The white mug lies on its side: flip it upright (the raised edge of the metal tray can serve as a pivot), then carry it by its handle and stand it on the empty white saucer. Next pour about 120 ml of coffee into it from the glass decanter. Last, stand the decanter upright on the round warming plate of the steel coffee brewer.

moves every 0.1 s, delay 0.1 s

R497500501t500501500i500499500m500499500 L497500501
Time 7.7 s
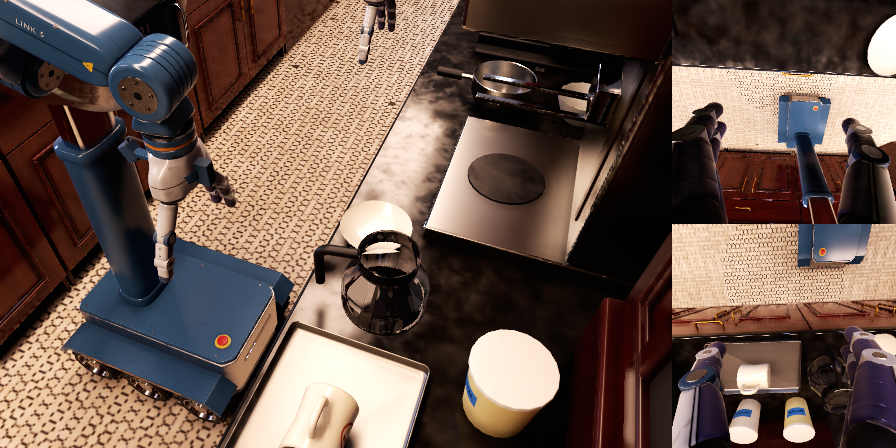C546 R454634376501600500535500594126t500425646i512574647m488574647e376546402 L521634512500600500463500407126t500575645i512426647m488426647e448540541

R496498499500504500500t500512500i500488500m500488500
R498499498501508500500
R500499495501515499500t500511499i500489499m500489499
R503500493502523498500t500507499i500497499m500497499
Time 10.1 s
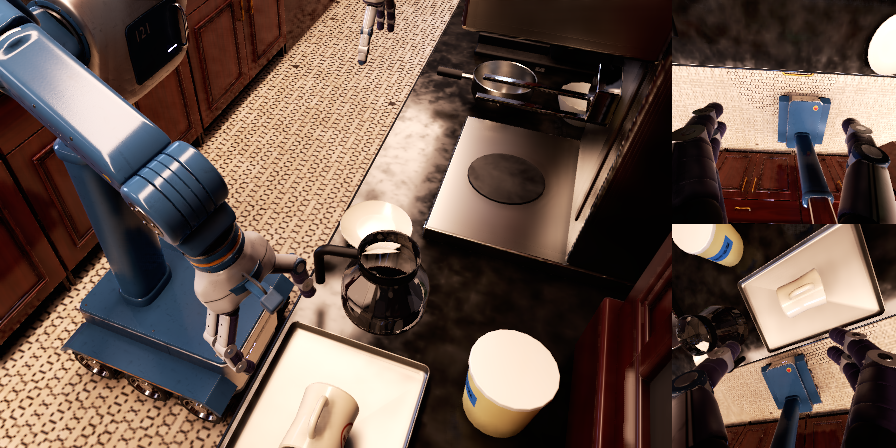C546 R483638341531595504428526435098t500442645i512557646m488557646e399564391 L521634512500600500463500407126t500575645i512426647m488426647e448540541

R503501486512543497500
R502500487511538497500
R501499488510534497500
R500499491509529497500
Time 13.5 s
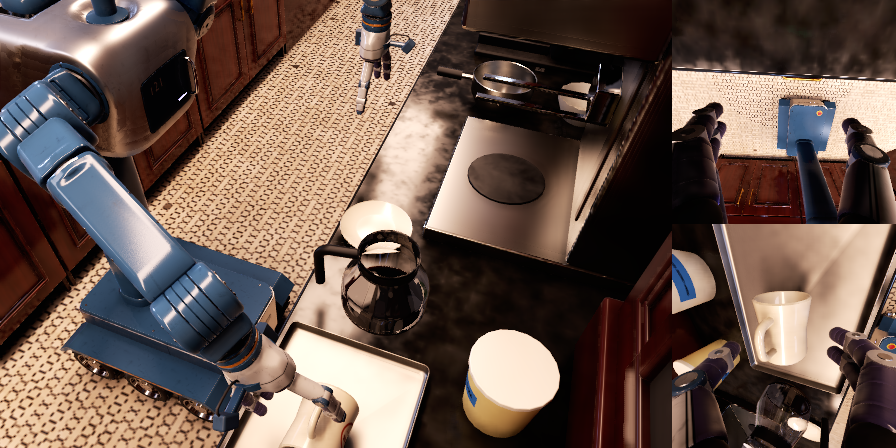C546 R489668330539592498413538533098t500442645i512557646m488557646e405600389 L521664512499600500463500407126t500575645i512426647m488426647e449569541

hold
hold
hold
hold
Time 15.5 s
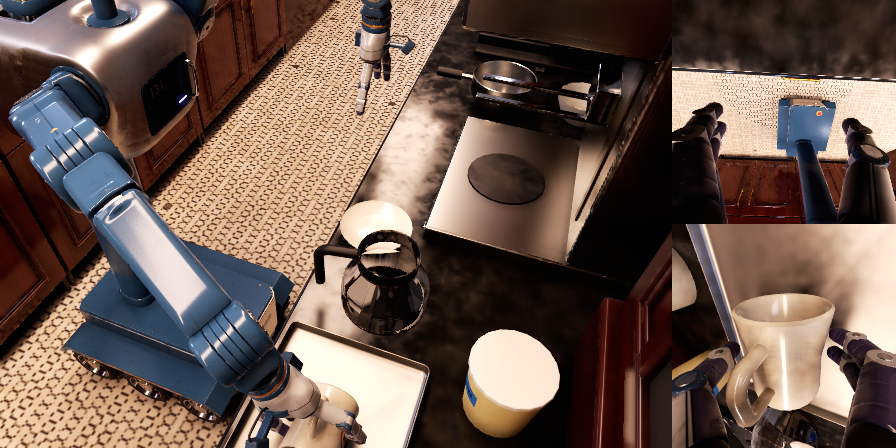C546 R496683329540592498414539533098t500442645i512557646m488557646e413612389 L521664512500600500463500407126t500575645i512426647m488426647e448570541

hold
Rt500502500i500494500m500494500
Ri500494500m500494500
hold
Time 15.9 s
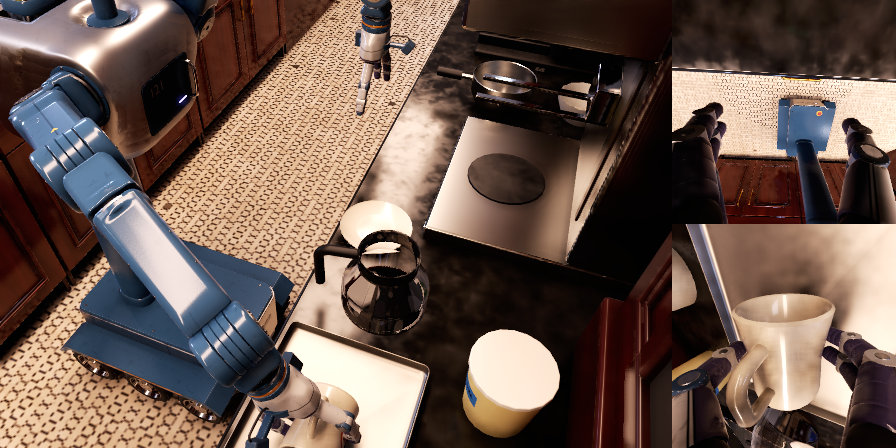C546 R496683329540592498414539533084t500449645i512550646m488550646e413612389 L521664512500600500463500407126t500575645i512426647m488426647e448570541

Rt500502500i500494500m500494500
Rt500503500i500495500m500495500
Rt500504500i500495500m500495500
Rt500501500i500495500m500495500
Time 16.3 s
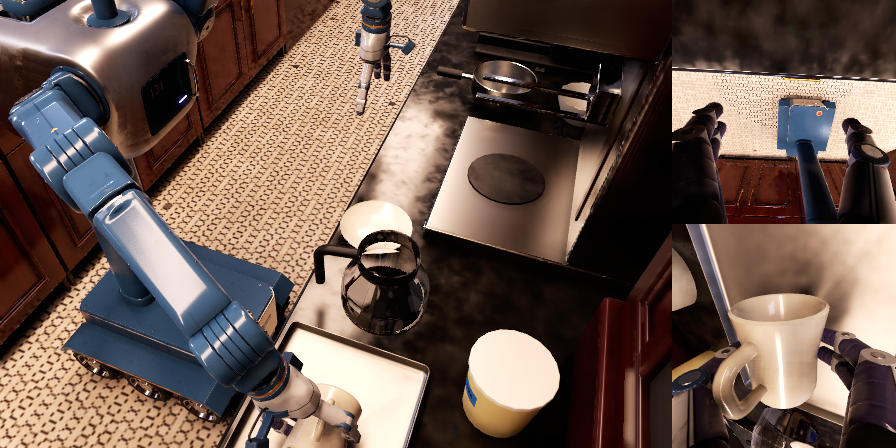C546 R496683329540591498414539533076t500451645i512544646m488544646e413612389 L521664512500600500463500407126t500575645i512426647m488426647e448570541

Rt500498500i500495500m500495500 L498499501
Ri500495500m500499500
Rt500512500i500492500m500492500
Rt500526497i500484498m500484498
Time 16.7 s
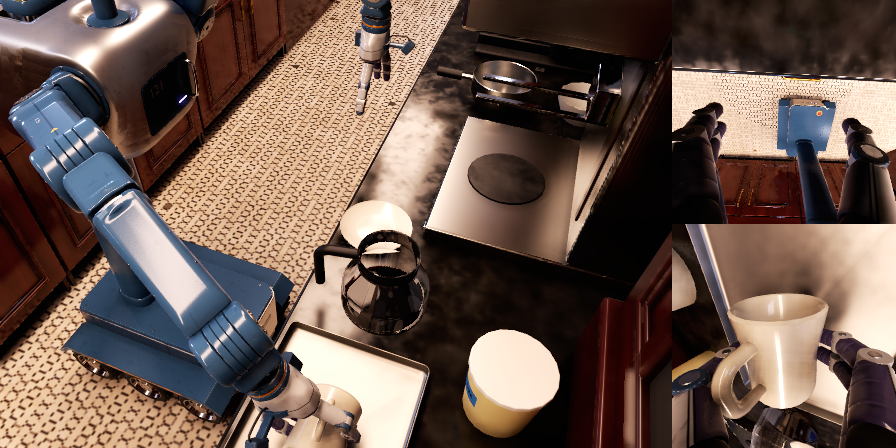C546 R496683329540592498414538533074t500450645i512541646m488542646e413612389 L521664512500600500463500407126t500575645i512426647m488426647e448570541

Rt500535494i500477496m500476496
Ri500476495m500476495
Rt500533493i500473495m500473495
hold
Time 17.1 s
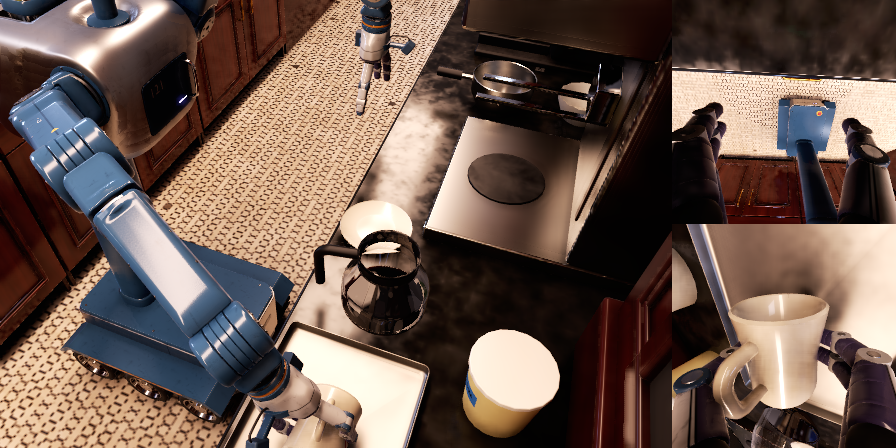C546 R496683329540591498414539533068t500455645i512540646m488541646e413612389 L521664512500600500463500407126t500575645i512426647m488426647e448570541

hold
R494494504499499499500
R494489505498497498500
R493482505497495497500
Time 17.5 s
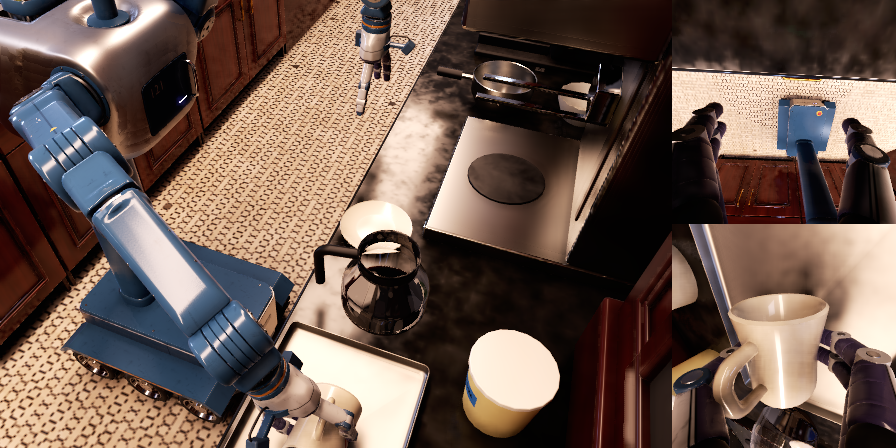C546 R496682329541591498414540531068t500455645i512540647m488540647e413612389 L521664512499600500463500407126t500575645i512426647m488426647e448570541

R493477505496493496500
R493478506494490495500
R493483507493487494500
R494490508491484493500
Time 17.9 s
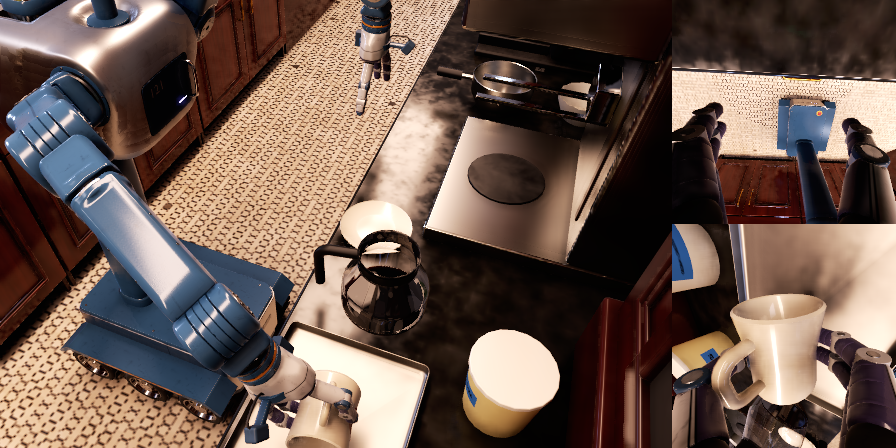C546 R496675331547588498413547516067t500456645i512540647m488540647e408606389 L521664512500600500463500407126t500575645i512426647m488426647e448570541

R494496508490482492500
R494498509489479491500
R494498510487477491500
R495499511486475490500
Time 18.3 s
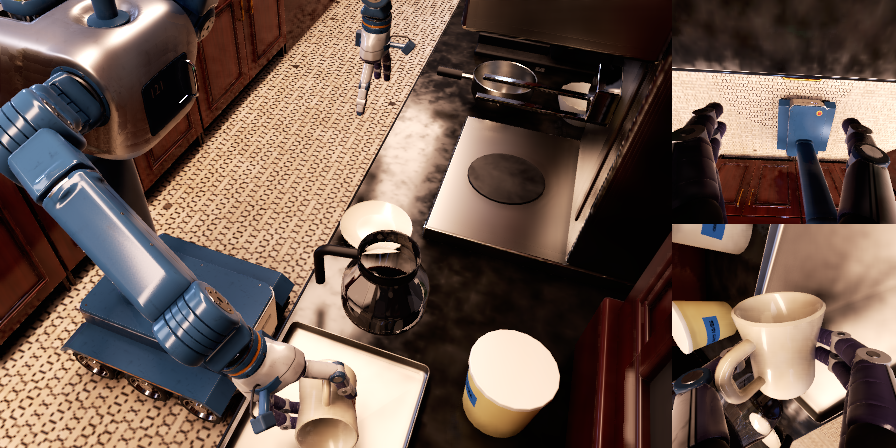C546 R496674334558581500420557483067t500456645i512540647m488540647e401601387 L521664512499600500463500407126t500575645i512426647m488426647e448570541

R495499511485474490500
R495499511485474489500
R494498510486475489500
R494499510486475488500
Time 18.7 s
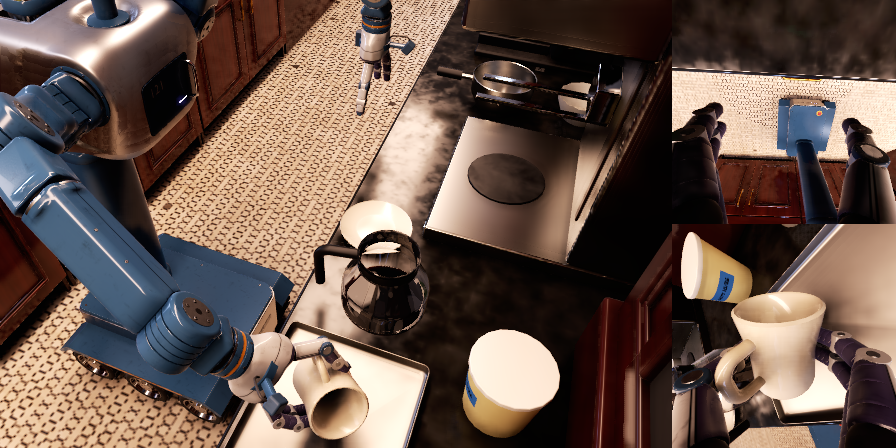C546 R497674339569572508444560443067t500456645i512540647m488540647e395601385 L521664512499600500463500407126t500575645i512426647m488426647e448570541

R495499510486475486500
R495499510486475484500
R495499509486476483500
R495499509487478482500
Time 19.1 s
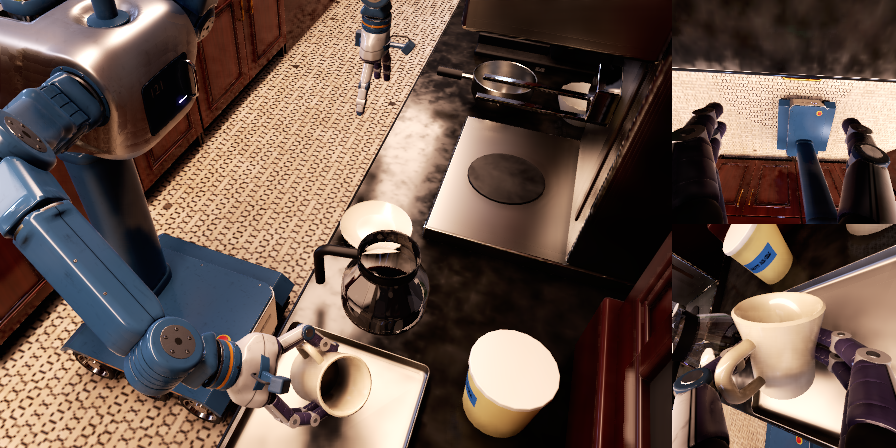C546 R497674343578559522484553417067t500456645i512540647m488540647e392605382 L521664512500600500463500407126t500575645i512426647m488426647e448570541

R496499509487480481500
R496499508488483480500
R495499507489485480500
R495499506490487482500
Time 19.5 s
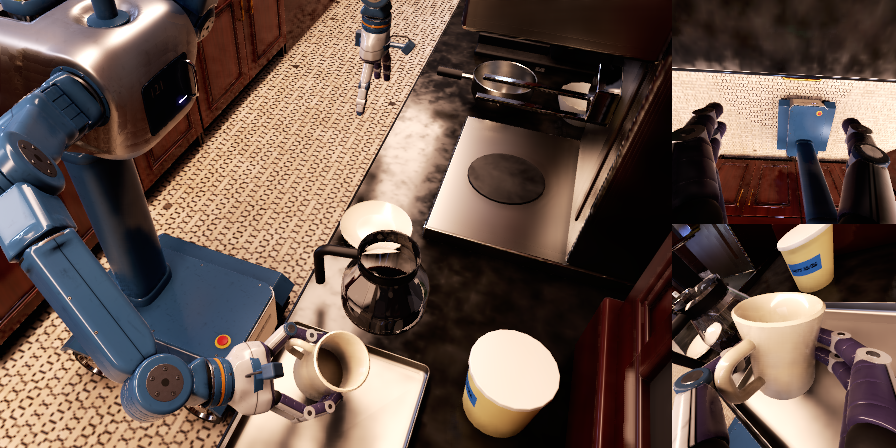C546 R497674347584541536522536409067t500456645i512540647m488540647e394611379 L521664512500600500463500407126t500575645i512426647m488426647e448570541

R496500506491489483500
R496500506493492484500
R496500505494494486500
R496501504494494488500
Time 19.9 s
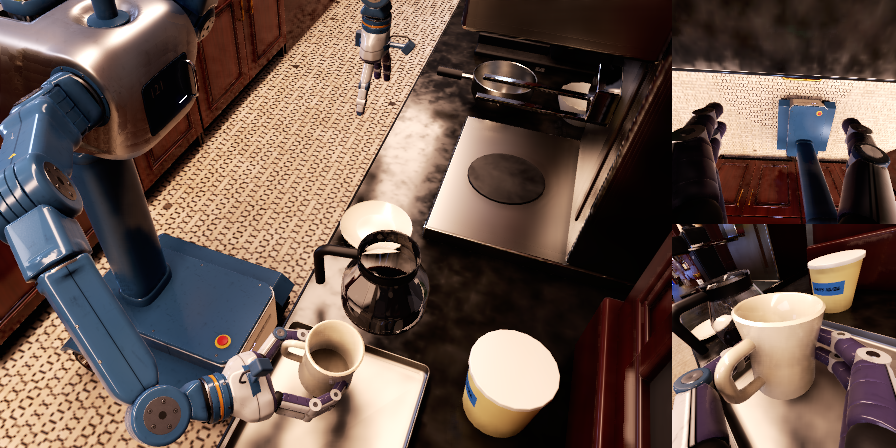C546 R497675349585525546543516411067t500456645i512540647m488540647e397618378 L521664512500600500463500407126t500575645i512426647m488426647e448570541

R496502504495495489500
R496504504496497491500
R496506504497498493500
R496504503498499495500
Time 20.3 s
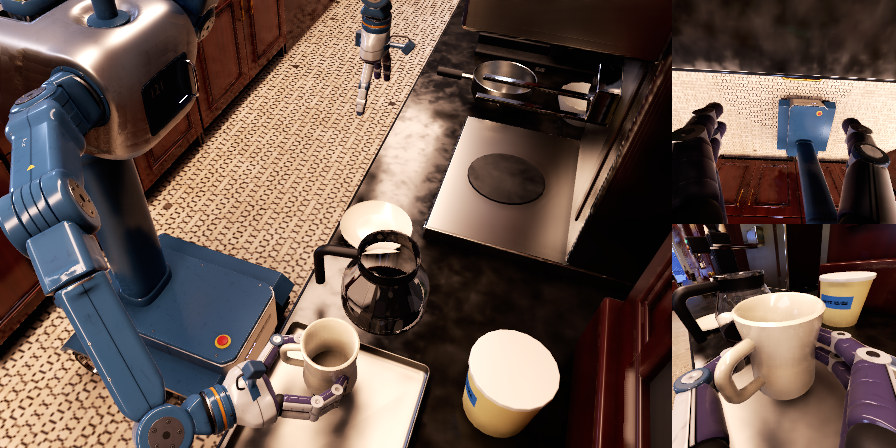C546 R497677350585515551551503414067t500456645i512540647m488540647e402625378 L521664512500600500463500407126t500575645i512426647m488426647e448570541

R496502503499500497500
R495500502499500499500
R495498502
hold
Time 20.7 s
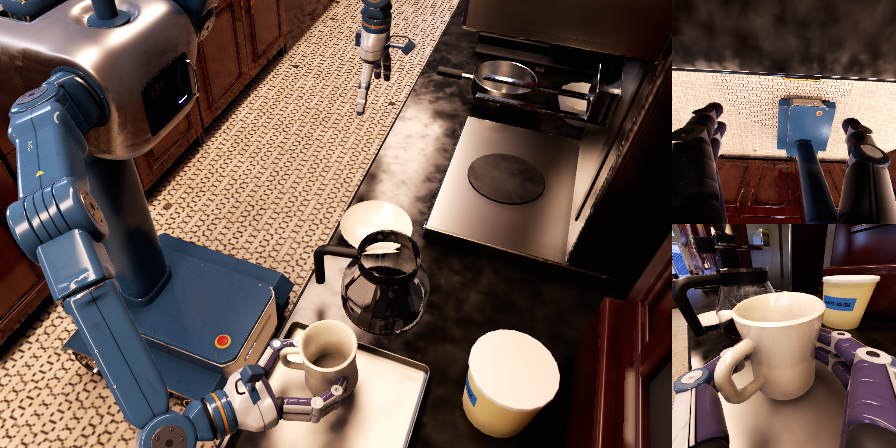C546 R497679350585512552552499415067t500456645i512540647m488540647e403628378 L521664512500600500463500407126t500575645i512426647m488426647e448570541

hold
hold
hold
R496498501499500501500
R497499502499500502500
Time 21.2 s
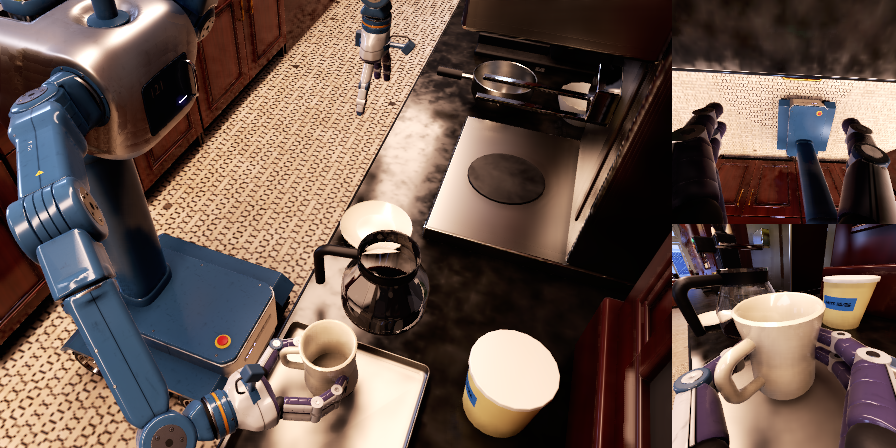C546 R497679350585513552552499415067t500456645i512540647m488540647e403628378 L521664512500600500463500407126t500575645i512426647m488426647e448570541

R497500503499499503500
R496500503499499504500
R496501503499499503500
R496501502499499502500
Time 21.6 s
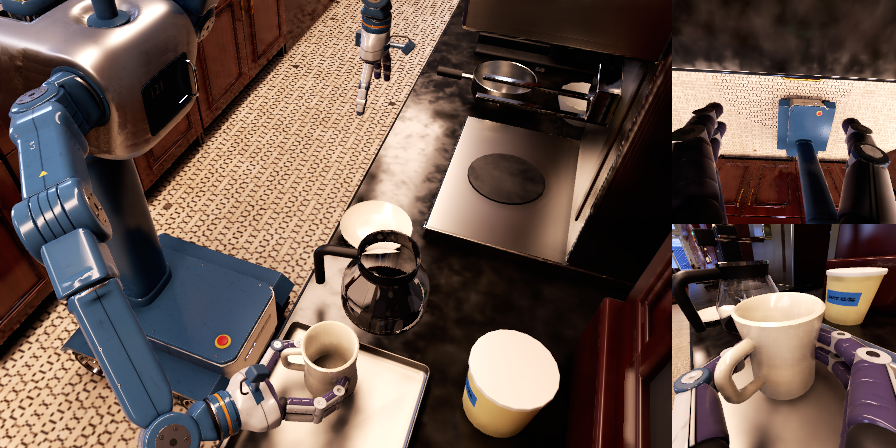C546 R497680351583517553554501416067t500456645i512540647m488540647e405629379 L521664512500600500463500407126t500575645i512426647m488426647e448570541

R496502502
hold
R495499503
hold
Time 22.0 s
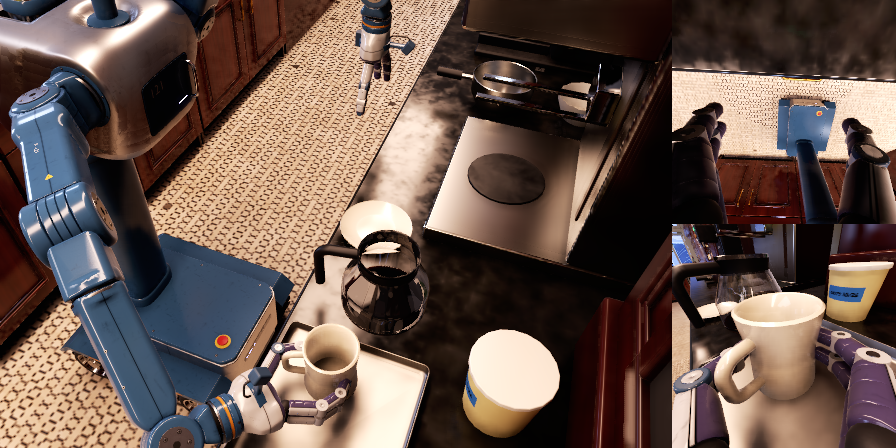C546 R497682351582518555555501417067t500456645i512540647m488540647e406631379 L521664512500600500463500407126t500575645i512426647m488426647e448570541

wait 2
Rt500516498i500486498m500486498
Rt500499500i500499500m500499500
Rt500498500i500502500m500502500
Rt500497500i500504500m500504500
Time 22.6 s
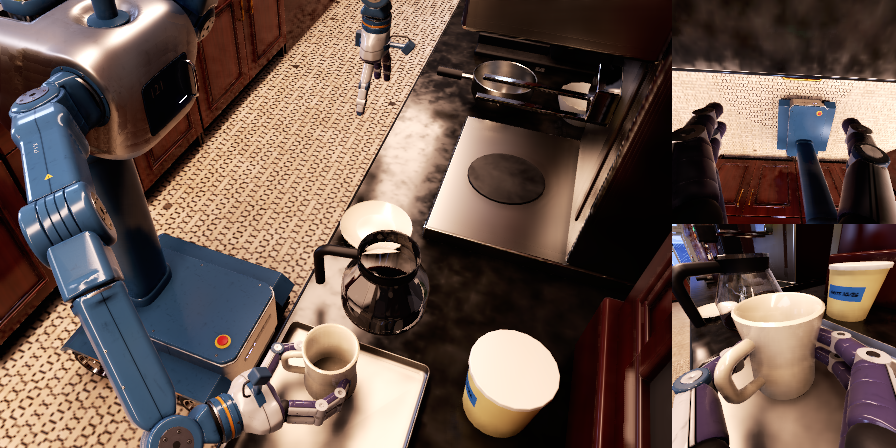C546 R497682351582518555555501417069t500454645i512540647m488540647e406631379 L521664512500600500463500407126t500575645i512426647m488426647e448570541

Rt500492500i500512500m500511500
Rt500491500i500512500m500511500
Rt500495500i500508500m500508500
Rt500500501m500503500
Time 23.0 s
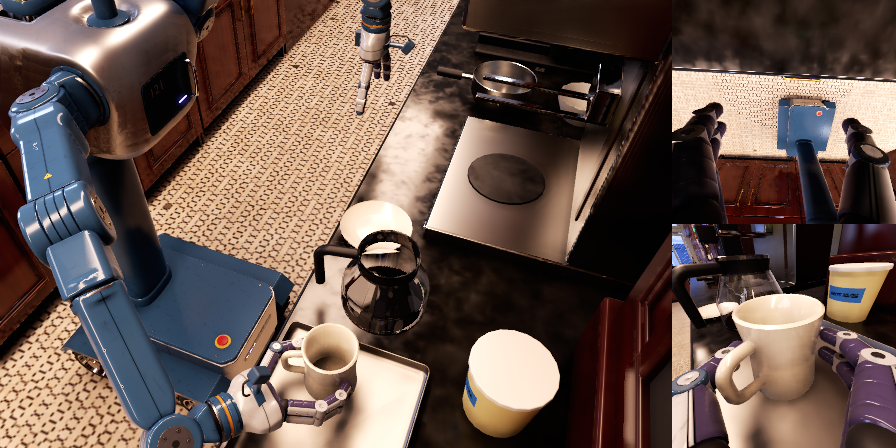C546 R497681351582518555555501417085t500447645i512549647m488549647e406631379 L521664512500600500463500407126t500575645i512426647m488426647e448570541

hold
Rt500502500
R495498502500501501500
R495498502500503503500
R493497502499505505500
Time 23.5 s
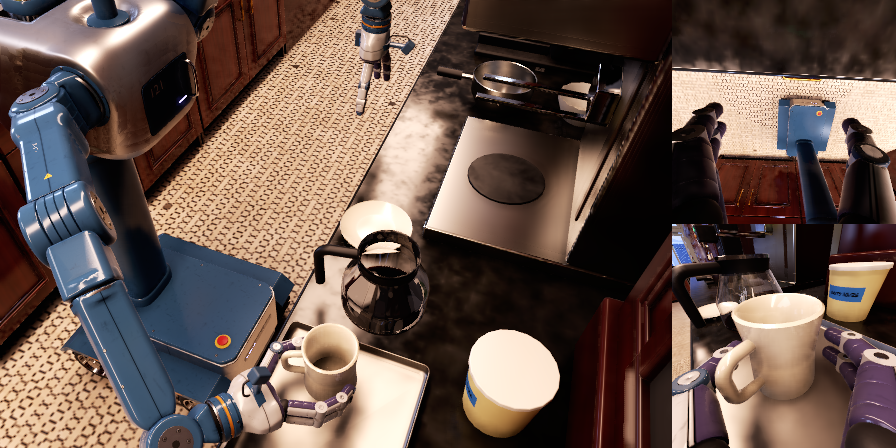C546 R497682351582518554555501417087t500448646i512552647m488552647e406631379 L521664512500600500463500407126t500575645i512426647m488426647e448570541

R491496501499506508500
R489495501499508510500
R487495502499510512500
R485495503498512514500
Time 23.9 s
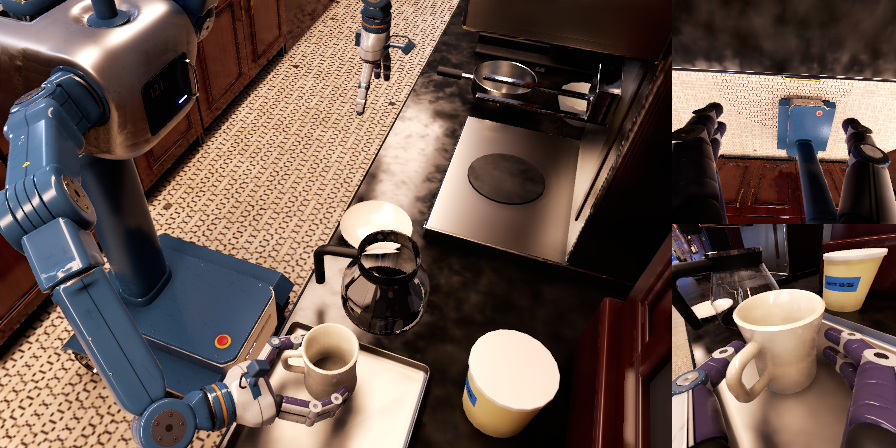C546 R495681351584527547548506412087t500448645i512552647m488552647e399621378 L521664512499600500463500407126t500575645i512426647m488426647e448570541

R485495503497512514500
R485495503497513514500
R484496502496513514500
R483496502496513513500
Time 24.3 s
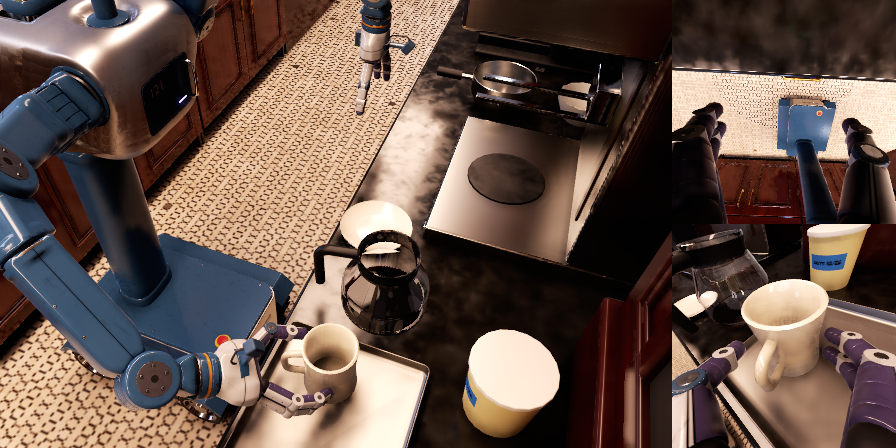C546 R491681352584544531530511405087t500448645i512552647m488552647e384610377 L521664512499600500463500407126t500575645i512426647m488426647e448570541

R483496503495513512500
R482495504495512510500
R480495505495511509500
R480496505496509508500
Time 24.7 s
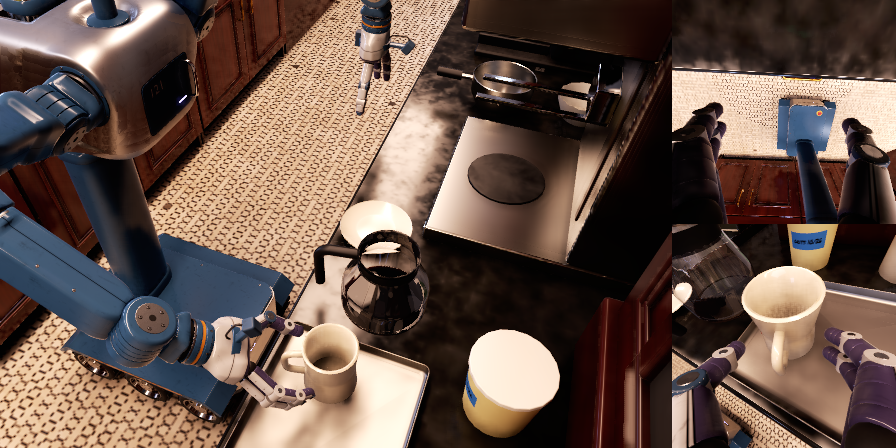C546 R487680353580558513510507401087t500448645i512552647m488552647e371606377 L521664512499600500463500407126t500575645i512426647m488426647e448570541

R480496505497508507500
R480496506497507506500
R481496507498506505500
R483496507498504503500
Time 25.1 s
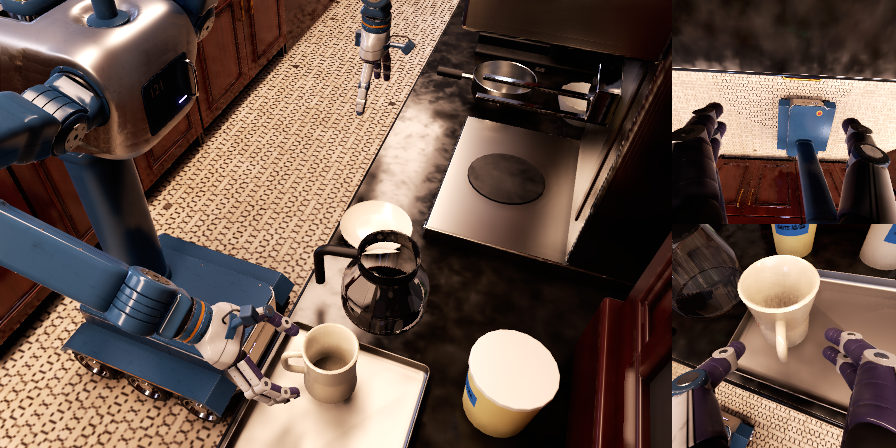C546 R483679353576565500497503400087t500448645i512552647m488552647e365606378 L521664512499600500463500407126t500575645i512426647m488426647e448570541

R484496508498503501500
hold
hold
hold
